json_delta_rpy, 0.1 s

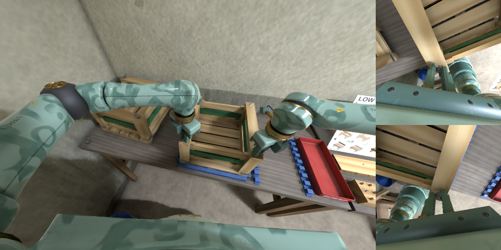R 354 -245 1013, 0 0 -100, 35 -94 0, 16. L 402 30 1014, 0 0 -100, -72 -70 0, 16. Base. Camera 121 4 1435, 64 3 -77, 5 -100 0

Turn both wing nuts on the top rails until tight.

{"right": {"position": {"x": -0.2, "y": 0.8, "z": 0.0}, "rotation": {"roll": 0.0, "pitch": 0.0, "yaw": -0.1}, "grip": 0.40}, "left": {"rotation": {"roll": 0.0, "pitch": 0.0, "yaw": -0.3}, "grip": 0.40}}
